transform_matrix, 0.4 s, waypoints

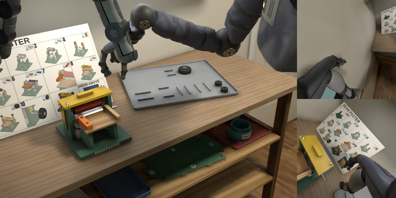R 528 -253 157, 1 0 -100, 92 -39 1, 43, tips 15 18 125, 24 76 125, 7 76 126, -10 41 66, -22 39 60. L 397 464 514, 0 0 -100, -100 0 0, 96, tips 15 12 123, 21 -106 124, 4 -106 125, -13 -107 122, -28 -104 102. Base. Camera 282 738 619, 12 -87 -48, -99 -12 -4
right matrix: 0.389 0.921 0.011 0.528 0.921 -0.389 -0.004 -0.253 0.000 0.012 -1.000 0.157; gripper: 0.043; thumb: 0.015 0.018 0.125; index: 0.024 0.076 0.125; middle: 0.007 0.076 0.126; ring: -0.010 0.041 0.066; little: -0.022 0.039 0.060
left matrix: 0.000 -1.000 -0.001 0.397 -1.000 0.000 -0.001 0.464 0.001 0.001 -1.000 0.514; gripper: 0.096; thumb: 0.015 0.012 0.123; index: 0.021 -0.106 0.124; middle: 0.004 -0.106 0.125; ring: -0.013 -0.107 0.122; little: -0.028 -0.104 0.102
base: 0.000 0.000 0.000

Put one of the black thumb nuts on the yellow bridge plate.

right matrix: -0.041 0.999 0.000 0.435 0.999 0.041 0.006 -0.349 0.006 0.001 -1.000 0.132; middle: 0.006 0.076 0.126; ring: -0.010 0.041 0.065; little: -0.021 0.039 0.059
left matrix: 0.000 -1.000 0.000 0.397 -1.000 0.000 0.000 0.464 0.000 0.000 -1.000 0.514
